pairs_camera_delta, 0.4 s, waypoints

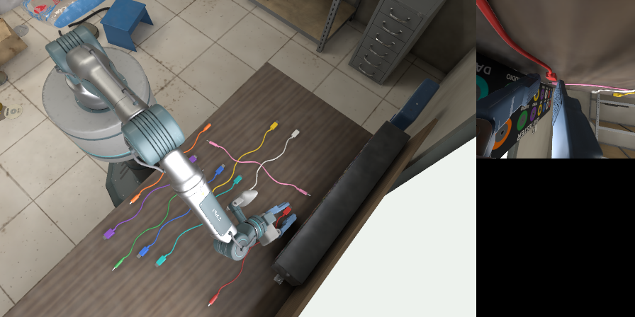R 152 161 1062, 69 -29 66, -54 -81 20, 28. Base. Camera 1067, 1 -38 -92

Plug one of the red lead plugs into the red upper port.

position x=+0 y=+5 z=+9 rotation rx=+1.1 ry=-0.5 rz=+0.5 grip=-3 | base forward=+0 left=+0 turn_left=+0.0
